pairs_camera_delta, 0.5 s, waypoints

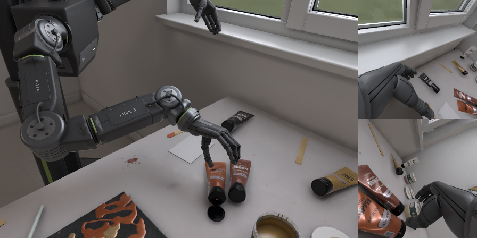R 108 103 650, 26 97 -2, 89 -24 -40, 49, tips 12 8 105, 18 70 105, 3 70 105, -10 71 102, -23 72 91. L 99 -320 897, 1 97 -25, -81 -14 -57, 81, tips 13 10 103, 18 -89 104, 3 -89 105, -11 -90 102, -24 -88 86. Camera 536, 1 -84 -54

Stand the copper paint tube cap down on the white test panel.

R: position x=-6 y=+18 z=-1 rotation rx=-16.7 ry=-11.6 rz=+13.4 grip=+1 thumb thumb_x=+0 thumb_y=+0 thumb_z=+0 index index_x=+0 index_y=+1 index_z=+0 middle middle_x=+0 middle_y=+0 middle_z=+0 ring ring_x=+0 ring_y=+0 ring_z=+0 little little_x=+0 little_y=+0 little_z=+0 | L: position x=+0 y=+0 z=+0 rotation rx=-0.1 ry=+0.1 rz=+0.0
